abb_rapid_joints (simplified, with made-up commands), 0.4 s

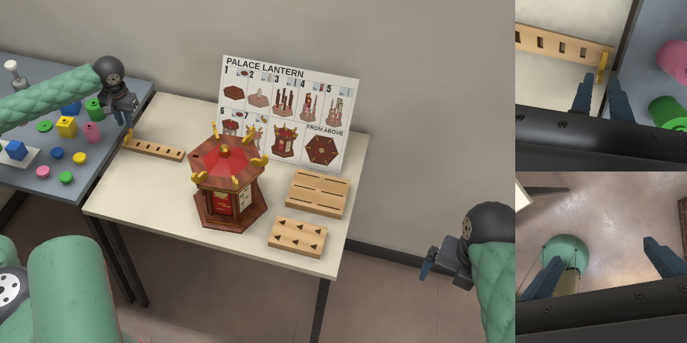R joints 14 113 6 118 120 -97 28, 510 -536 340, 0 0 -100, 0 -100 0, 110. L joints 89 72 -83 104 91 -96 -135, 715 511 96, -1 -1 -100, -23 97 0, 22. Torso joints 465. Base. Camera -48 -439 1236, 54 33 -78, 50 -87 -2
T_ROB_R: MoveAbsJ [14.4,112.6,6.1,117.9,119.5,-97.2,28.2], v10, fine, tool0;
T_ROB_R: g_MoveTo 110.0;
T_ROB_L: MoveAbsJ [88.9,72.1,-82.9,104.4,91.5,-95.9,-134.7], v10, fine, tool0;
T_ROB_L: g_MoveTo 21.6;
Set_torso [465.5];
Set_base [0.0,0.0,0.0];

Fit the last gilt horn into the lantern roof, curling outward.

T_ROB_L: MoveAbsJ [88.3,72.3,-83.0,104.4,91.0,-95.1,-135.6], v20, fine, tool0;
